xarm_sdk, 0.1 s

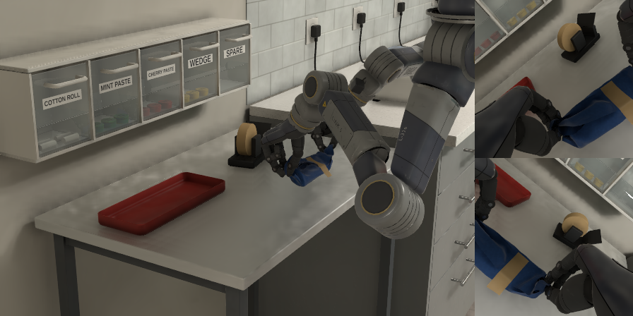R 417 -46 926, 1 10 -100, 100 4 2, 0, tips 15 40 123, 23 51 126, 6 46 123, -10 43 56, -22 42 51. L 439 131 926, -1 -10 -100, -97 23 -1, 0, tips 15 -42 122, 24 -53 125, 6 -52 123, -10 -43 56, -22 -42 51. Base. Camera -152 1496 1443, 44 -84 -31, -89 -46 -1
right.set_servo_cartesian([417.3, -45.7, 925.6, 179.0, -5.6, 92.6])
right.set_gripper_position(0)
right.move_thumb(14.8, 40.0, 123.0)
right.move_index(23.1, 50.8, 125.7)
right.move_middle(5.6, 46.4, 123.4)
right.move_ring(-10.2, 43.1, 55.9)
right.move_little(-21.9, 42.3, 50.7)
left.set_servo_cartesian([439.1, 131.1, 925.6, -179.3, -5.5, -103.4])
left.set_gripper_position(0)
left.move_thumb(15.3, -41.5, 122.0)
left.move_index(23.8, -53.0, 124.7)
left.move_middle(5.7, -52.0, 123.3)
left.move_ring(-9.7, -42.7, 56.1)
left.move_little(-21.6, -42.1, 51.0)
base.move(0.0, 0.0, 0.0)

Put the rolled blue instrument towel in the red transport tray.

right.set_servo_cartesian([414.8, -45.2, 929.0, 179.0, -5.6, 92.6])
right.move_thumb(17.0, 52.0, 118.5)
right.move_index(21.0, 41.5, 121.8)
right.move_middle(5.2, 42.7, 121.1)
right.move_ring(-10.7, 42.7, 55.5)
right.move_little(-21.4, 42.3, 50.5)
left.set_servo_cartesian([436.4, 131.0, 928.9, -179.4, -5.6, -103.4])
left.move_thumb(16.4, -51.6, 118.0)
left.move_index(22.0, -45.9, 121.8)
left.move_middle(5.8, -48.3, 121.3)
left.move_ring(-9.9, -42.0, 56.6)
left.move_little(-21.2, -42.1, 50.9)
base.move(-0.1, 0.2, 0.0)
